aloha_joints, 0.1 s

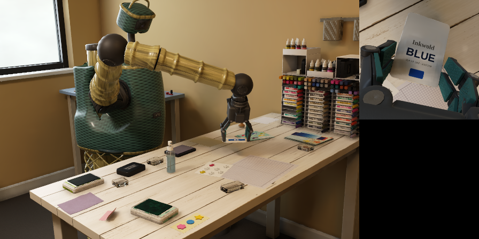R joints 127 34 47 95 -39 -72 -92, 739 -140 90, -24 23 -94, 77 64 -4, 83. Torso joints 412. Base. Camera 1506 -1471 542, -60 76 -24, 79 61 -3
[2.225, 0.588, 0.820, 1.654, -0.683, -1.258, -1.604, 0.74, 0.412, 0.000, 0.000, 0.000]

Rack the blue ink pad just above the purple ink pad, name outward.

[2.261, 0.517, 0.804, 1.703, -0.670, -1.121, -1.407, 0.64, 0.412, 0.000, 0.000, 0.000]
